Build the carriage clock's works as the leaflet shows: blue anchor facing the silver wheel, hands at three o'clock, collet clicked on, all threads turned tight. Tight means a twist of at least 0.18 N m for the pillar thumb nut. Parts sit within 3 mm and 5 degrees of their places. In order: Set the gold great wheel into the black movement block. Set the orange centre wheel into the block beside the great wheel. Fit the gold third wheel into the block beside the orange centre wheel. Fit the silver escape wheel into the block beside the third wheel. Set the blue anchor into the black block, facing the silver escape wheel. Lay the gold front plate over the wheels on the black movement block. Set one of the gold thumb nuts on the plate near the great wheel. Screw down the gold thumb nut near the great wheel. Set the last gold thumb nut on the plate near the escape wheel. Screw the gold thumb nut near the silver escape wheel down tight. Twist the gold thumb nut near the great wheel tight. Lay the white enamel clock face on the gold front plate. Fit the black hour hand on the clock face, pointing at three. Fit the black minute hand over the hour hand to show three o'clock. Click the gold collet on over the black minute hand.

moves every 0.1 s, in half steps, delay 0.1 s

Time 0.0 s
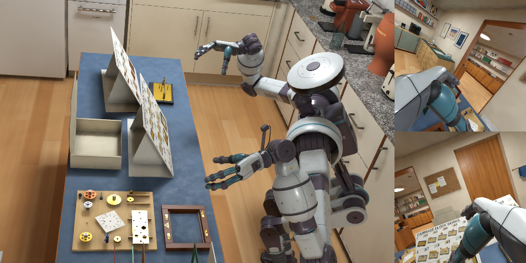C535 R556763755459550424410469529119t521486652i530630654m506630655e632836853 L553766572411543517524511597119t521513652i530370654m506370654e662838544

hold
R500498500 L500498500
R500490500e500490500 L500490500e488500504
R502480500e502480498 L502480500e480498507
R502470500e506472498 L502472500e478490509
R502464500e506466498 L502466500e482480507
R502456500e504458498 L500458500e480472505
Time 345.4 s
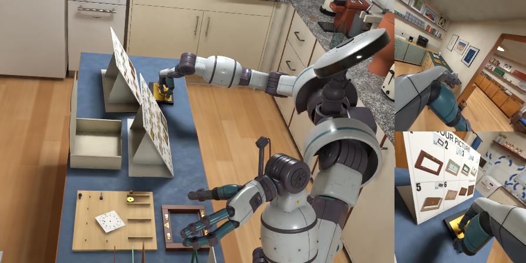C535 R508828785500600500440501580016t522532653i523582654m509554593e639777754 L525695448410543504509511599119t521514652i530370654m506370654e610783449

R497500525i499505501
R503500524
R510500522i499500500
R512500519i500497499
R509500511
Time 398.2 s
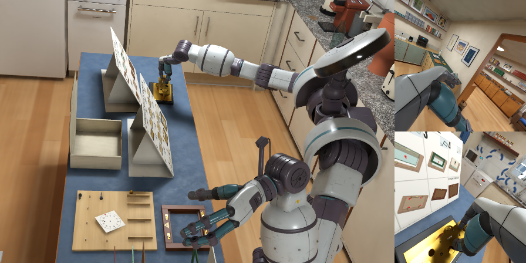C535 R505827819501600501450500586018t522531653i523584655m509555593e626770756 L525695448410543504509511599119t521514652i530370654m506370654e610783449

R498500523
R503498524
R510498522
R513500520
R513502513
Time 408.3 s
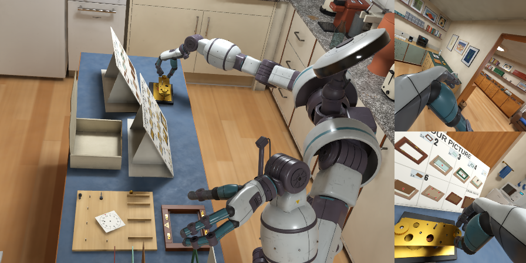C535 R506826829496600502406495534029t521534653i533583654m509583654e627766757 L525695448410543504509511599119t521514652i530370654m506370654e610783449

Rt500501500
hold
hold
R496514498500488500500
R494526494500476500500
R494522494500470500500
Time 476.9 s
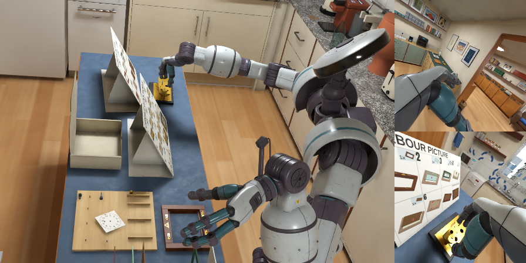C535 R508812791497600504457495590060t521518653i534598655m509599655e637768759 L525695448410543504509511599119t521514652i530370654m506370654e610783449

R521462396505496511500t500495500e535482511
R522464391505496511500e530488507
R522468391504496509500e523498502
R521468392502496511500e517502501
R521468392503496512500e511508498
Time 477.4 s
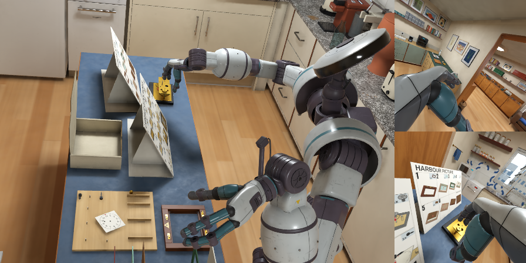C535 R514802765486599509455486588075t521510653i534605655m509606655e646764761 L525695448410543504509511599119t521514652i530370654m506370654e610783449

R522468391505496511500e501514494
R522466391505496511500e493518493
R522466391504496509500e485524488
R522468391504496509500e478532484
R521466392505496511500e468536480
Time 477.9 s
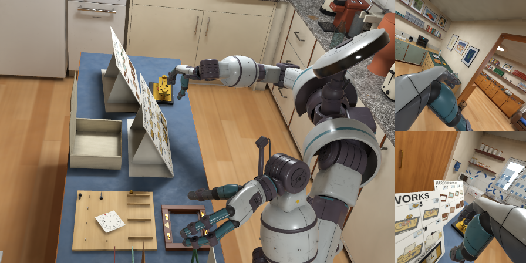C535 R520793737475596513454477586075t521510653i534605655m509606655e647768760 L525696448410543504509511599119t521514652i530370654m506370654e610783449

R521470392505498511500e460544475
R518470391502496511500e450548470
R514470389502496511500e441552464
R510484386500494507500e430558454
R501486390499494506500e426556448
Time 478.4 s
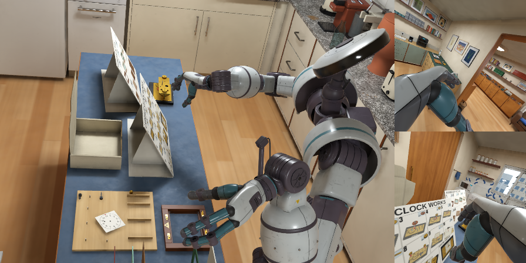C535 R525784710465592515455469584075t521510653i534605655m509606655e637779753 L525696448410543504509511599119t521514652i530370654m506370654e610783449

R498498418498494501500e441544457
R495500448497496499500e463526472
R497504469e475518480
R495498470497496499500e472496494
R494502466497496499500e463442528
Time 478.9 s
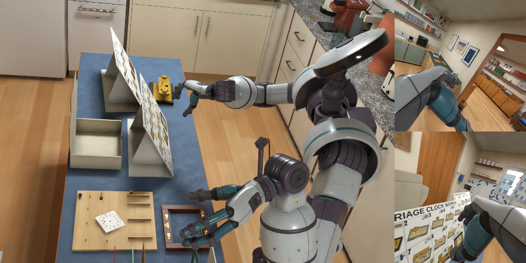C535 R525782691462592513452469582075t521510653i534605655m509606655e624788744 L525695448410543504509511599119t521514652i530370654m506370654e610783449

R497502469e458396553
R497500473497498502500e460390549
R498504471e461406535
R497502466494496499500e452416521
R496498460e447422513
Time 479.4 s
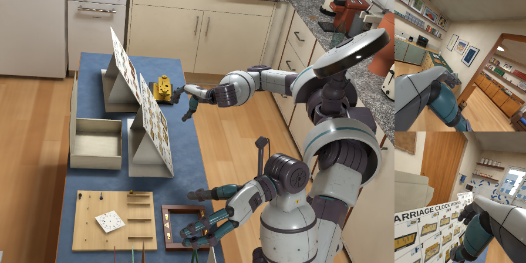C535 R524783682461591511451469581075t521510653i534605655m509606655e613768752 L525696448410543504509511599119t521514652i530370654m506370654e610783449

R496504457496496498500e446430504
R494498457494496499500e447434499
R494502454494496499500e445438492
R495502444494494499500e434438483
R492500436494494499500e427436475
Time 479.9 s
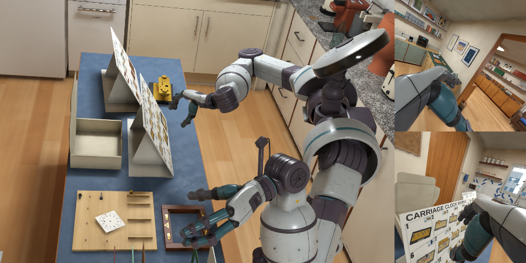C535 R523784671460592507448472581075t521510653i534605655m509606655e599751752 L525696448410543504509511599119t521514652i530370654m506370654e610783449

R493504431496494498500e423442466
R489502417494492499500e412442452
R487504399493492500500e401446435
R484508389493492497500e397460421
R480508387493492497500e404474414
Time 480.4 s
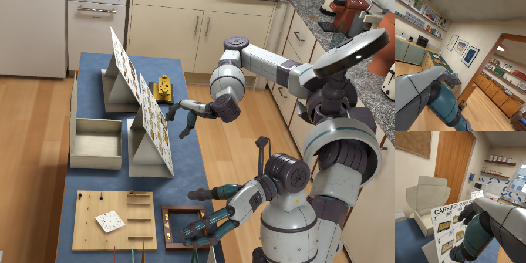C535 R521785651460591500444475579075t521510653i534605655m509606655e577736741 L525696448410543504509511599119t521514652i530370654m506370654e610783449

R470524394494494494500e416500414
R456532402496496493500e429516415
R444540412498496489500e441524419
R435546421499498487500e449526421
R433550424499500487500e455526422
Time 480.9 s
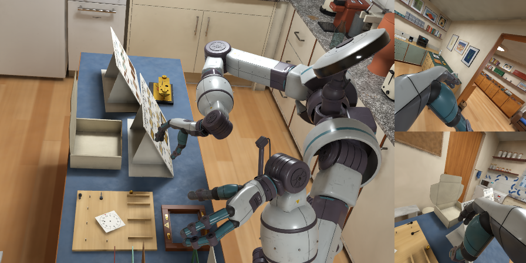C535 R511792622466594496439481577075t521510653i534605655m509606655e553737714 L525695448410543504509511599119t521514652i530370654m506370654e610783449

R430550424500500488500e458524420
R430552424500500488500e463526419
R430552424500500488500e466526417
R431550426498500489500e468524416
R431550426498500489500e471524414
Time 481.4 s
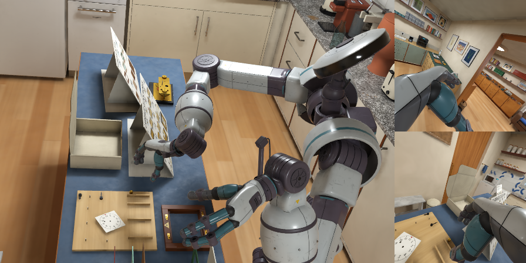C535 R495805604476597497438488577075t521510653i534605655m509606655e545742696 L525695448410543504509511599119t521514652i530370654m506370654e610783449

R431552426500500488500e476526411
R430550424501500490500e480524406
R431552426499500491500e484522405
R437554431499500491500e488524410
R456550454498500494500e495522437
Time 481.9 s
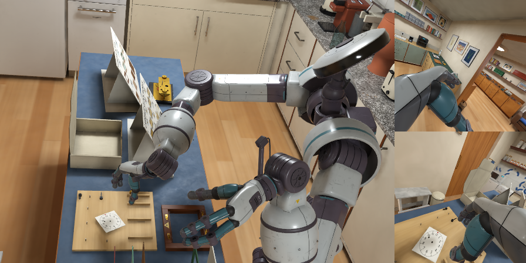C535 R478818583488599497437495578075t521510653i534605655m509606655e539748671 L525695448410543504509511599119t521514652i530370654m506370654e610783449

R478548481
R493532500
hold
hold
hold
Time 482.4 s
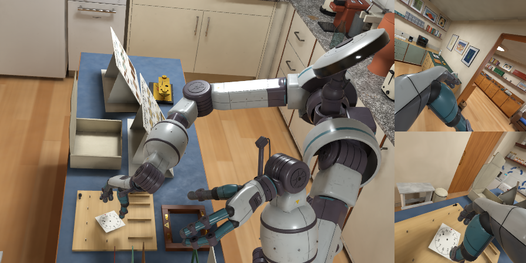C535 R472828577491600497437497578075t521510653i534605655m509606655e539753662 L525695448410543504509511599119t521514652i530370654m506370654e610783449

hold
hold
R492516491502500499500
R484532482
R484542479
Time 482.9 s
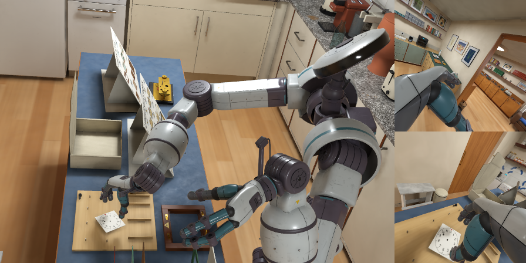C535 R472828577491600497437497578075t521510653i534605655m509606655e539753661 L525695448410543504509511599119t521514652i530370654m506370654e610783449

R487538487
R493534493
R496526500e502506492
R499514503500498500500
hold
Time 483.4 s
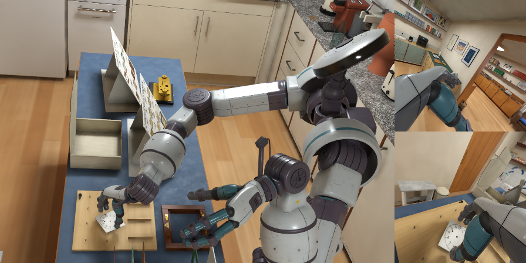C535 R469838573491600497437497578075t521510653i534605655m509606655e540758655 L525695448410543504509511599119t521514652i530370654m506370654e610783449

R502502499500500500500
hold
hold
R500502500
R500504500
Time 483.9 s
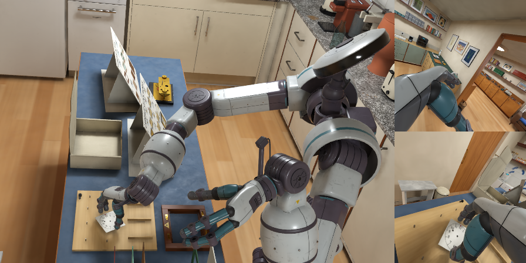C535 R469839573491600497437497577075t521510653i534605655m509606655e540757655 L525695448410543504509511599119t521514652i530370654m506370654e610783449

R500506500502502499500
R499506498
R499508498
R497508499
hold
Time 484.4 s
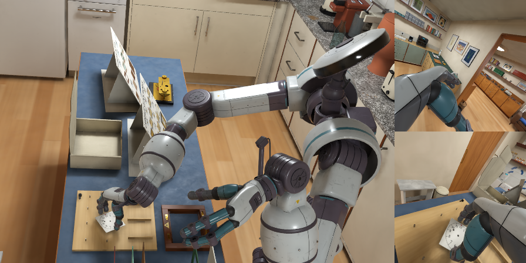C535 R469840573492600498437496578075t521510653i534605655m509606655e540758653 L525695448410543504509511599119t521514652i530370654m506370654e610783449

hold
hold
Rt500504500i500498500m500496500
Rt500505500i500497500m500495500
Rt500505500i500497500m500495500
Rt500504500i500496500m500499500
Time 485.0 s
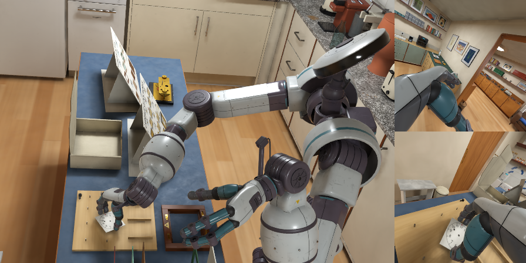C535 R469840573492600498437496578071t521512653i534604655m509603655e540758653 L525695448410543504509511599119t521514652i530370654m506370654e610783449

Rt500504500i500496500m500501500
Rt500504500i500496500
Rt500504500i500495500
Rt500504500
Rt500504500i500495500
Rt500499500i500494500
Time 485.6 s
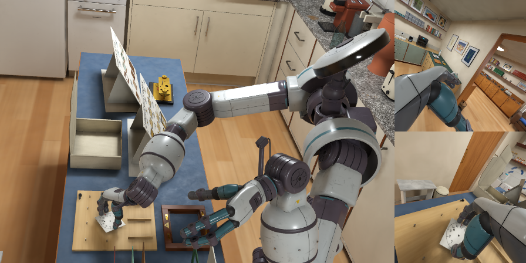C535 R469840573492600498437496578063t521517653i534598655m509603655e540758653 L525695448410543504509511599119t521514652i530370654m506370654e610783449

Ri500494500
Rt500502499i500497499m500498499
Rt501508499i499497499m500496499
Rt501512499i499495499m500495499
Rt501512499
hold
